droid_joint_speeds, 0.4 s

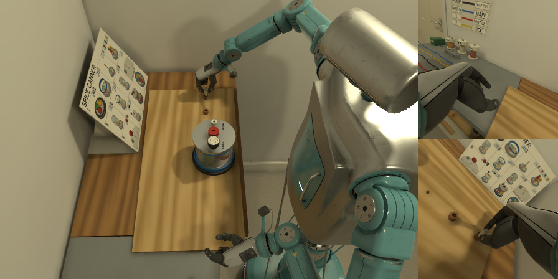R joints 13 79 -45 83 81 -18 1, 400 -541 57, 0 0 -100, 100 1 0, 3, tips 15 33 124, 16 59 125, 6 44 65. L joints 21 51 -76 133 -33 -80 156, 377 161 150, 62 -53 -57, -64 -76 0, 20, tips 15 -23 124, 15 -71 125, 7 -43 74. Torso joints 438. Base. Camera 385 593 1180, 0 -62 -79, -100 1 -1

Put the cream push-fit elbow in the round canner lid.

[-0.18, 0.47, 0.10, 0.89, -1.31, -0.15, 1.74, 1.00, 0.000, 0.000, 0.000, 0.000, 0.000, 0.000, 0.000, 0.003, -0.004, 0.00, 0.00, 0.00, 0.00, 0.00, 0.00, 0.00, 0.80, 0.000, 0.000, 0.000, 0.000, 0.000, 0.000, 0.000, 0.000, 0.000, 0.000, 0.000, 0.000, 0.000]
